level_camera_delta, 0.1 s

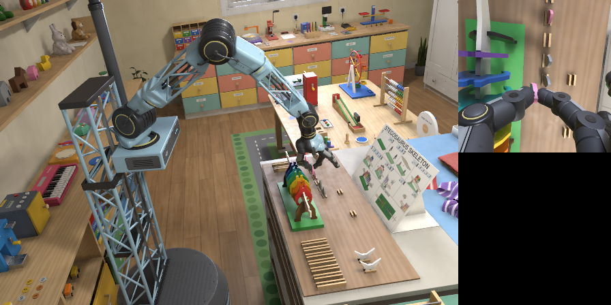R 253 893 1411, 10 97 21, 99 -12 8, 0, tips 0 -11 175, 30 98 175, 0 11 177, -30 100 174. Camera 1071, -6 48 87, 99 12 0

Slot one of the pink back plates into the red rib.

R480472453500500501500t500528484i500500500m500458472r500498501
